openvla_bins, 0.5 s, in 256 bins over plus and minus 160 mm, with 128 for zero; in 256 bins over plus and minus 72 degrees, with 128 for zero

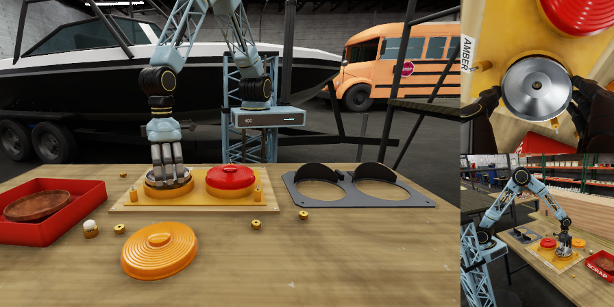R -202 57 743, 1 96 29, 33 27 -91, 135, tips 0 -80 177, 30 73 179, 0 78 178, -30 73 179. Base. Camera 341, -1 -95 -31

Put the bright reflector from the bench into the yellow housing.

128 133 129 128 128 128 201 128 128 128 128 128 128 128 128 128 128 128 128 128 128 128
